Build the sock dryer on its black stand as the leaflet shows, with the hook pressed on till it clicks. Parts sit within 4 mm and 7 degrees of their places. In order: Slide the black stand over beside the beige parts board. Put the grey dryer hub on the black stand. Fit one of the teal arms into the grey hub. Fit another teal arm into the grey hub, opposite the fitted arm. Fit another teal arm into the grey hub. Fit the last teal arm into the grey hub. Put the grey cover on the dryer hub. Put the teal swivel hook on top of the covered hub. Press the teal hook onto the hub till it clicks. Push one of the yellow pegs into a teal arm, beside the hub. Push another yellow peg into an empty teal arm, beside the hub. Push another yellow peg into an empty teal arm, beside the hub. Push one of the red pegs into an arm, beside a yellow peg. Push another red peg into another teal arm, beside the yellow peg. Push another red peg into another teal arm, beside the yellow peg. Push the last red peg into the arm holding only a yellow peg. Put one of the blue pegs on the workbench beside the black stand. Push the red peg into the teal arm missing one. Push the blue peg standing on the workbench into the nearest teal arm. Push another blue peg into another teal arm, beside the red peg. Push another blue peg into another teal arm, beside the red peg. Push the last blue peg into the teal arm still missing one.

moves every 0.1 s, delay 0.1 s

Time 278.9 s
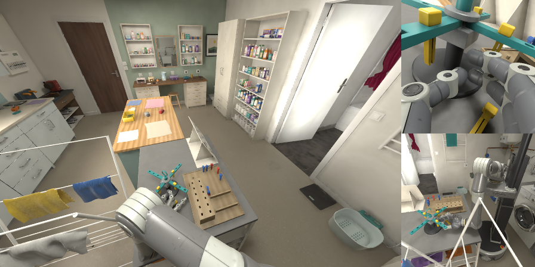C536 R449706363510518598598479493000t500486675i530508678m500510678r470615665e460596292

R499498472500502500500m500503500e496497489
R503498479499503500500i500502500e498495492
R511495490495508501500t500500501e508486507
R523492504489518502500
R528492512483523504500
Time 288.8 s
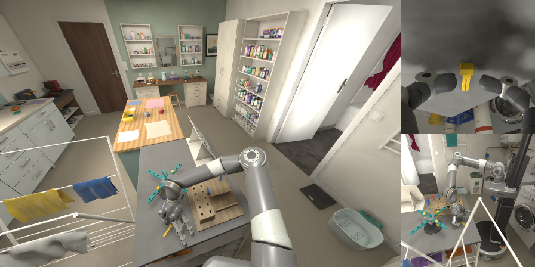C536 R458715327487594468585494448029t500473658i530625657m500525660r470625657e556607348

R501510500
R501505499
R500501499
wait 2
Rt500504501m500495500
hold
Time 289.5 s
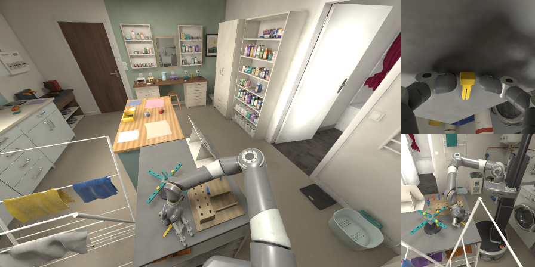C536 R458717327487594469585495448028t500474657i530625657m500525660r470625657e556608348

Rm500495500
Rt500503500m500495500
Rt500503500m500495500
Rt500503500m500495500
Rt500500499i500499501m500498498r500499501
Rt500501499i500497503m500495497r500496503
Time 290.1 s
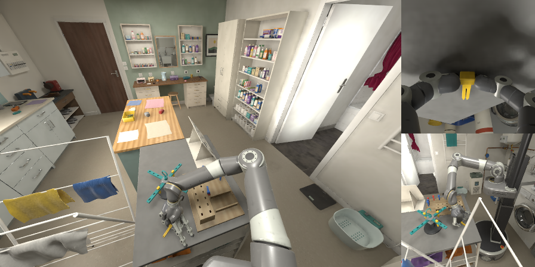C536 R458717327487594469585495448017t500478658i530625657m500518660r470624657e556608348

Rt500503498i500492506m500493496r500493506
Ri500491508r500493506
R500499500t500505499m500492497r500492506
R500498500i500492506r500492506
R499495500t500505498i500492506r500492506
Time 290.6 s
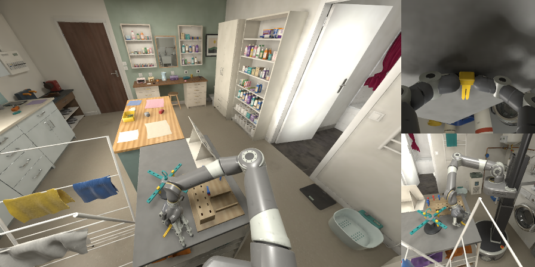C536 R459717327487594468585494448015t500478658i530617663m500517660r470613667e556608348

R500493500i500492506r500492505
R500494500i500492505m500492496r500492505
Rt500503499i500492505m500494497
R500499500t500501499i500494504m500496498r500496502
Ri500495503r500499500
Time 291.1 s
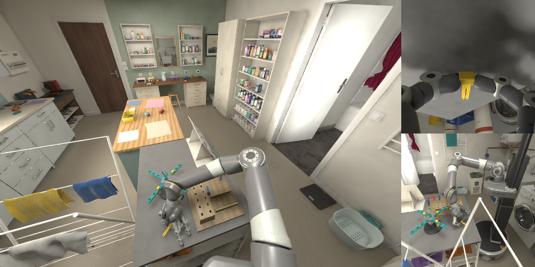C536 R458715327487594469585495448016t500478658i530607670m500517660r470603673e556606348

Rt500502499i500497501
R500494500503499499500t500504499i500498501m500494498r500499500
R500484500508499497500i500495503m500494497r500496502e492478496
R499477499512498495500t500503499i500493503m500495498r500495503e485467493
R499477499515497493500i500496502r500498501
R499483500516497491500
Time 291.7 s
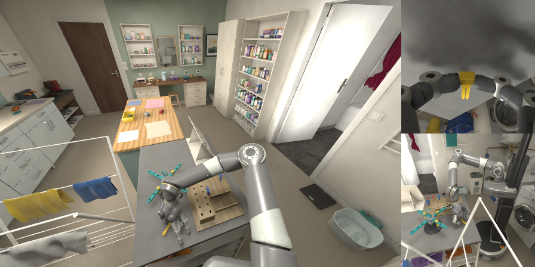C536 R458707327493598482586497450016t500478658i530599674m500517660r470599674e549592345

R499490499517497491500t500503499i500499500m500494497r500499500
R499495499518497490500t500504498i500497501m500493496r500498501
R499496499519496490500i500497502m500492496r500497502e453476483
R498496498519496490500t500505498i500498501e453480482
R499496498519497490500i500498501r500497501e451483479
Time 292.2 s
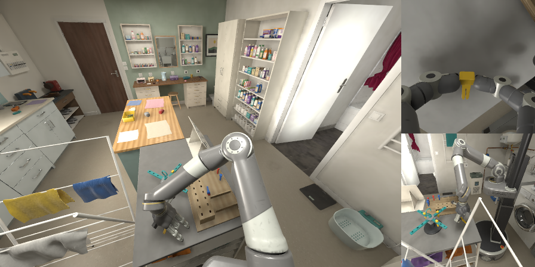C536 R458703328510598515589498455015t500478658i530597675m500517660r470597675e527577336

R499497499520497490500i500498501e449486477
R499497499520496491500
R499497499520496491500
R500498499520497491500
R500498499521497491500e451506473
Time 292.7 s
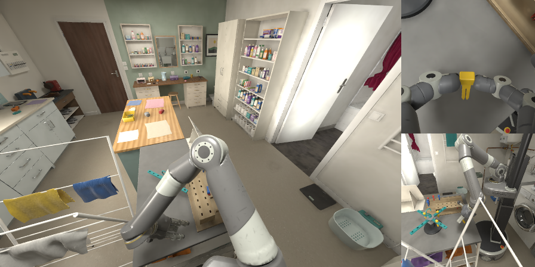C536 R458701328524583551592498460015t500478658i530595676m500517660r470595676e500572322

R500498500521496491500
R500499500521496492500
R500499499521497492500
R501499499519497493500
R501500501517497494500
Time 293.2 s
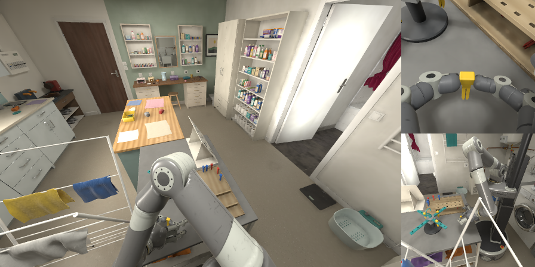C536 R458699329529551581594499466015t500478658i530595676m500517660r470595676e477578305

R501502501513498495500e475519481
R501505501508499497500
R501508501t500504498m500493497
R501510500t500502499i500501499m500496498r500501500
R501508500i500505497r500506498
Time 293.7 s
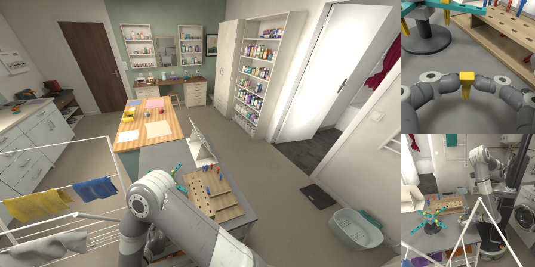C536 R458701329530538587595499468015t500478658i530595676m500517660r470595676e468586300

Ri500508496r500508496
Ri500509496m500496498r500508496
Ri500507497r500506496
hold
R500502500
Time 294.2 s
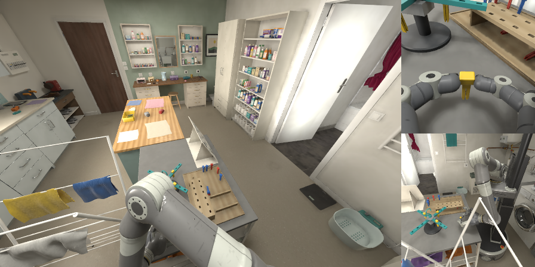C536 R458702329530538587595499468016t500478658i530606671m500517660r470605671e468587300

R500504500501499499500i500501499r500502499
R500505500
R500505500
R500503500
hold
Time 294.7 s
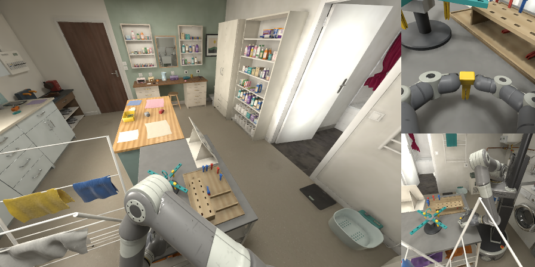C536 R458704330530537588595498469016t500478658i530607670m500517660r470607670e466589299

hold
R500501500
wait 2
Rt500502500m500497499
Rt500501500m500499500
Rt500499500m500501500
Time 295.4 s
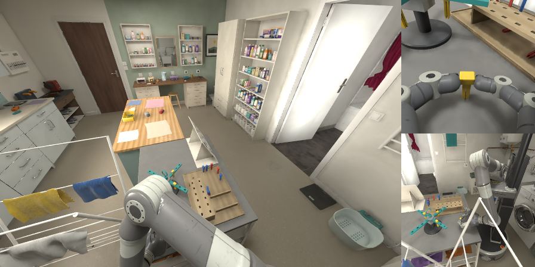C536 R458705330529537588595498469017t500478658i530607670m500518661r470607670e466589299

Rt500498500m500502500
Rt500496500m500503500
Rt500495500m500504500
Rt500495500i500509494m500506500r500509494
Rt500498500i500513491r500513491
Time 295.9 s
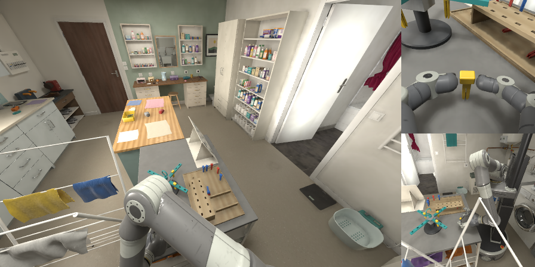C536 R458705330529537588595498469026t500473658i530609669m500522661r470609669e466589299

Ri500513490r500513491
Ri500509493r500509493
Ri500506495r500505496
Rr500503497
Rm500500499
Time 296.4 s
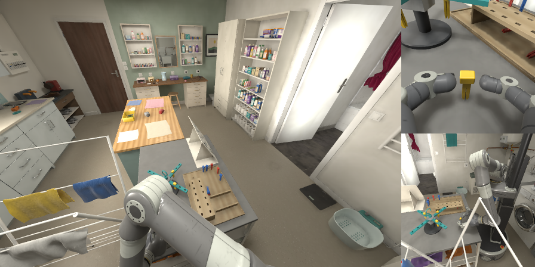C536 R458705330529537588595498469030t500472658i530624658m500525661r470623658e466589299

Ri500501499
Rr500504496
R500499499r500505496
R500494496
R498488493r500503497
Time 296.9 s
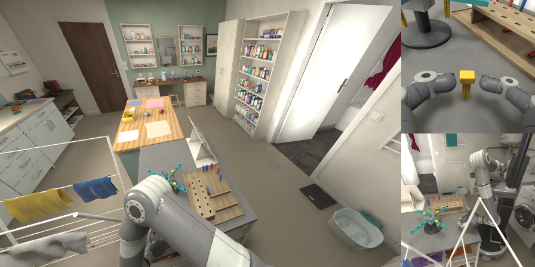C536 R458704329529537588595498469030t500472658i530624657m500525660r470624657e466588299

R497483492
R498483492
R498487493e503492497
R499492495
R500496499
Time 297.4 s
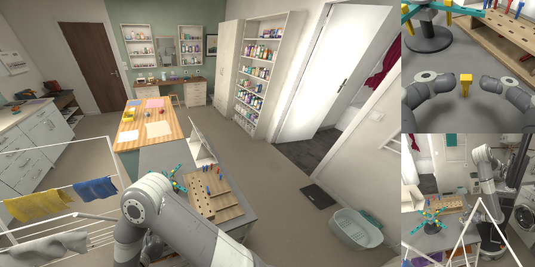C536 R457696325529538588595498469030t500472658i530624657m500525660r470625656e468582296

hold
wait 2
Rt500498503m500503503
Rt500486513m500517513
Rt500462521m500540520
Rt500447516m500549515
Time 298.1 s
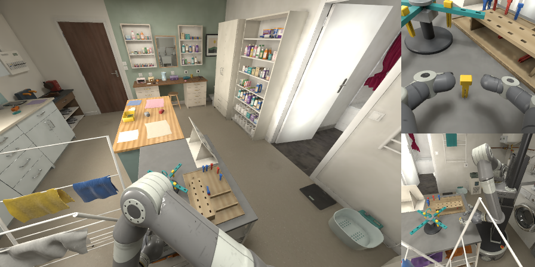C536 R457696325529537588595498469063t500458671i530624657m500544674r470625656e468582296

Rt500454506m500542505
Rt500472499m500528498
Rt500484496
hold
hold
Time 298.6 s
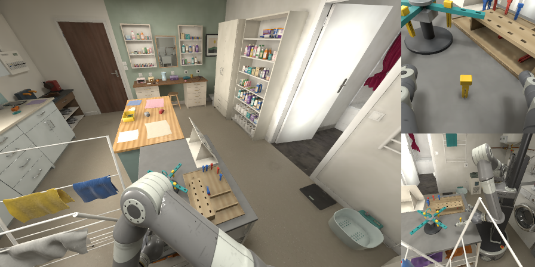C536 R457696325529537588595498469153t500409677i530624657m500590678r470625656e468582296

R505499499498504501500t500506499m500492500
R511499499496508502500t500511500m500488500
R513499500495510502500t500511500m500489500
R514499500494511502500t500510499m500490499
R514499500494511503500t500508499m500490499
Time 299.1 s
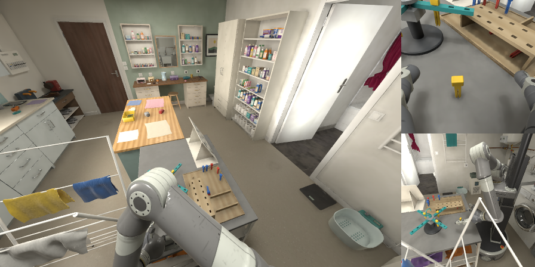C536 R462696324539543581591499458135t500420676i530624657m500578679r470625656e473580302

R515499500494511503500t500506499m500489499
R515499500494512503500t500506500m500488500e518496520
R515499500494512504500t500507500m500487500e519497520
R515499499495511504500t500508500m500487500e519497519
R514499498495511504500t500509500m500488500
